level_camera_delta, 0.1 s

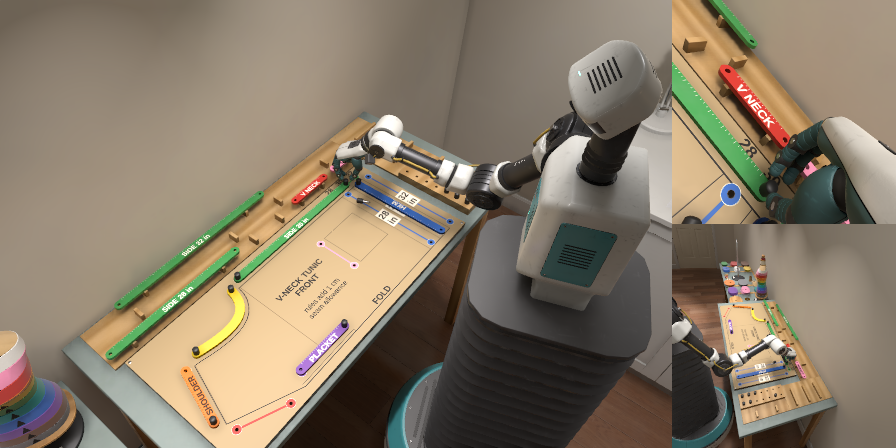R 35 1202 1266, -4 100 1, -94 -4 34, 15, tips 15 31 124, 24 60 125, 6 61 125, -10 43 56, -22 42 51. Base. Camera 1248, 0 75 66, 100 0 0

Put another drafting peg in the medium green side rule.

R509499490500500500505t500498500i500503500m500503500r500498504l500500503 B500500500
